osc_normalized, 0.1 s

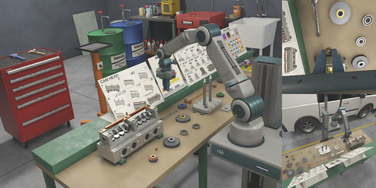R -33 -554 233, -1 0 -100, -4 100 0, 12. Base. Camera 1183 506 906, -63 -67 -40, -70 71 -9

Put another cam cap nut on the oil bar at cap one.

[0.000, 0.000, 0.000, 0.000, 0.000, 0.000, 1.00, 0.112, 0.000, -0.001]
